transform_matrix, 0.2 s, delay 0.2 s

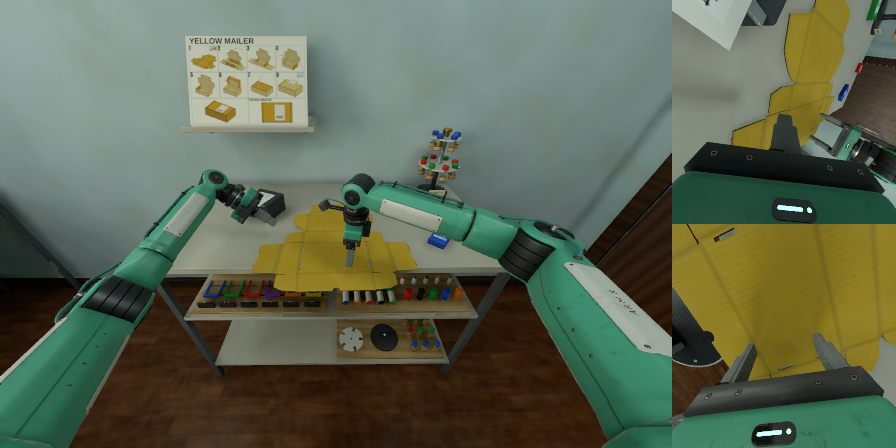R 651 -45 839, 3 5 -100, 99 -16 3, 84. L 764 213 870, 1 -75 -66, 2 -66 75, 0. Base. Head 0 35. Camera 144 1 1299, 82 0 -58, 0 -100 0
right matrix: 0.159 0.987 0.034 0.651 0.986 -0.161 0.052 -0.045 0.057 0.025 -0.998 0.839; gripper: 0.084
left matrix: 1.000 0.018 0.014 0.764 0.022 -0.663 -0.748 0.213 -0.004 0.748 -0.663 0.870; gripper: 0.000
base: 0.000 0.000 0.000
head: -0.001 0.610

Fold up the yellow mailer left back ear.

right matrix: -0.040 0.999 -0.023 0.649 0.999 0.040 0.002 -0.030 0.003 -0.023 -1.000 0.814
left matrix: 1.000 0.019 0.015 0.764 0.024 -0.665 -0.746 0.213 -0.004 0.746 -0.666 0.868
head: -0.004 0.611
